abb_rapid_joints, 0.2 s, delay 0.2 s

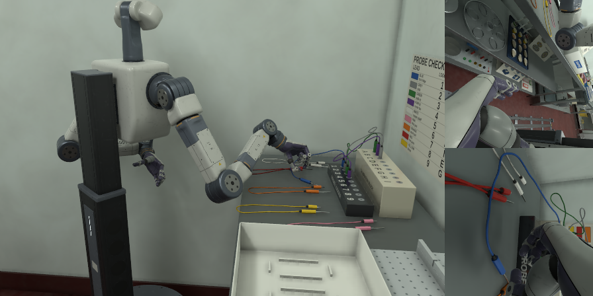R joints 6 32 -4 115 -7 -82 -4, 516 -433 46, 2 -64 -76, 100 2 1, 11, tips 18 28 107, 17 66 108, 6 43 74, -10 41 66, -21 39 60. L joints -35 16 -11 125 79 -93 18, 98 27 15, -83 -56 -3, -51 73 46, 96, tips 15 12 123, 21 -106 124, 4 -106 125, -13 -107 122, -28 -104 102. Torso joints 770. Base. Camera -656 -1246 591, 64 70 -31, 74 -67 1
T_ROB_R: MoveAbsJ [6.3,31.9,-4.5,115.2,-6.5,-82.2,-3.7], vmax, fine, tool0;
T_ROB_R: g_MoveTo 11.3;
T_ROB_R: Set_thumb [17.6,28.3,106.7];
T_ROB_R: Set_index [17.4,65.9,107.6];
T_ROB_R: Set_middle [6.3,43.4,73.9];
T_ROB_R: Set_ring [-9.9,40.7,66.3];
T_ROB_R: Set_little [-21.4,38.6,59.5];
T_ROB_L: MoveAbsJ [-34.5,16.2,-11.5,124.9,78.7,-92.8,17.8], vmax, fine, tool0;
T_ROB_L: g_MoveTo 96.0;
T_ROB_L: Set_thumb [15.0,12.0,123.1];
T_ROB_L: Set_index [21.1,-105.6,124.2];
T_ROB_L: Set_middle [4.0,-106.2,125.3];
T_ROB_L: Set_ring [-12.6,-106.9,121.5];
T_ROB_L: Set_little [-28.2,-104.4,102.2];
Set_torso [769.6];
Set_base [0.0,0.0,0.0];

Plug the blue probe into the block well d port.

T_ROB_R: MoveAbsJ [4.5,31.3,-4.0,111.0,-8.4,-78.2,-1.6], vmax, fine, tool0;
T_ROB_R: Set_thumb [18.1,27.6,106.7];
T_ROB_R: Set_index [17.4,65.5,107.6];
T_ROB_R: Set_middle [6.3,43.5,73.5];
T_ROB_R: Set_ring [-9.9,40.8,65.8];
T_ROB_R: Set_little [-21.2,38.7,59.6];
